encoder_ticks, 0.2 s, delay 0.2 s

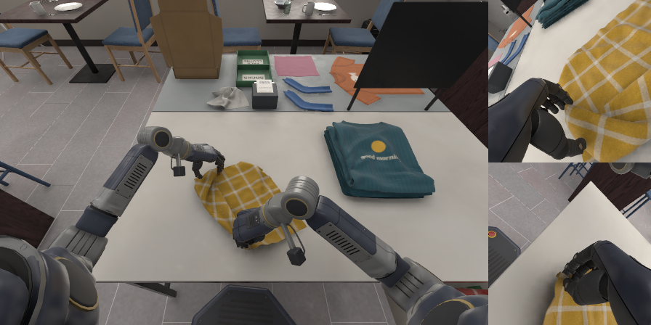R joints 42 33 -89 114 56 -84 -37, 282 4 848, 1 -8 -100, -18 98 -8, 0, tips 15 48 121, 22 59 126, 4 53 123, -12 53 122, -28 54 109. L joints 51 43 -66 86 64 -73 -42, 510 163 842, 1 -2 -100, -51 86 -2, 57, tips 15 -11 124, 21 -83 126, 4 -83 125, -13 -83 122, -27 -85 110. Torso joints 575. Base. Head 5 52. Camera 108 7 1429, 61 5 -79, 9 -100 0
2531,2426,1031,3347,2681,1089,1630,0,15,48,121,22,59,126,4,53,123,-12,53,122,-28,54,109,2629,2532,1292,3022,2781,1216,1568,57,15,-11,124,21,-83,126,4,-83,125,-13,-83,122,-27,-85,110,575,0,0,2048,2105,2639

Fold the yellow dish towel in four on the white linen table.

2533,2425,1029,3345,2680,1090,1628,0,17,59,116,20,47,121,4,52,123,-12,53,122,-28,54,109,2662,2545,1288,3049,2791,1200,1588,62,15,-8,124,21,-85,126,4,-85,125,-13,-86,122,-28,-87,110,576,0,0,2048,2104,2639
